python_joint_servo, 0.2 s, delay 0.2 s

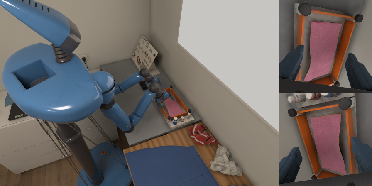R joints 7 11 126 -10 -108 -77, 530 -305 166, 45 -22 -86, -78 37 -50, 94. L joints -36 35 87 -5 -92 -81, 606 -146 166, 45 -22 -86, 78 -37 50, 78. Torso joints 711. Base. Camera -215 -792 1133, 49 52 -70, 70 -71 -4
right.servo_j([0.119, 0.199, 2.195, -0.169, -1.887, -1.346])
right.gripper.move(0.094)
left.servo_j([-0.633, 0.610, 1.515, -0.088, -1.605, -1.410])
left.gripper.move(0.078)
torso.move(0.711)
base.move(0.000, 0.000, 0.000)

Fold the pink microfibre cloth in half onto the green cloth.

right.servo_j([0.118, 0.205, 2.181, -0.166, -1.888, -1.342])
left.servo_j([-0.628, 0.606, 1.521, -0.085, -1.608, -1.414])
left.gripper.move(0.094)
